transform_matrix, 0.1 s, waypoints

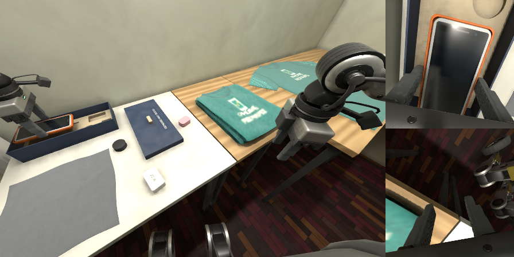R 299 -268 94, 0 0 -100, -95 31 0, 45. L 487 469 72, 4 5 -100, -90 -42 -6, 76. Base. Head -6 46. Camera 120 -8 382, 69 -7 -72, -11 -99 0
right matrix: -0.306 -0.952 -0.003 0.299 -0.952 0.306 -0.004 -0.268 0.004 0.001 -1.000 0.094; gripper: 0.045
left matrix: 0.427 -0.903 0.040 0.487 -0.904 -0.425 0.053 0.469 -0.031 -0.059 -0.998 0.072; gripper: 0.076
base: 0.000 0.000 0.000
head: -0.106 0.802

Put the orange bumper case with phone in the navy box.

right matrix: -0.306 -0.952 -0.007 0.299 -0.952 0.306 -0.007 -0.268 0.009 0.004 -1.000 0.094
left matrix: 0.427 -0.903 0.045 0.488 -0.903 -0.425 0.058 0.473 -0.034 -0.065 -0.997 0.051; gripper: 0.066
head: -0.110 0.795
